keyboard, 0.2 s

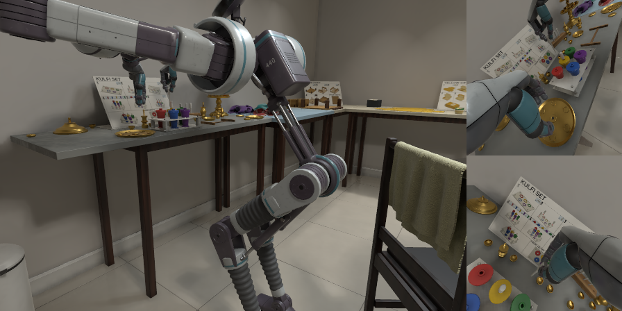R -347 25 1615, -2 100 -2, -87 -1 50, 0, tips 22 46 153, 24 74 154, 9 56 78. L -408 71 1292, 0 100 0, 27 0 -96, 57, tips 21 -19 153, 34 -97 154, 9 -97 155. Base. Camera 1047, 0 24 97, 100 0 0

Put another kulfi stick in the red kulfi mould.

R> a5 r7 s48 q1
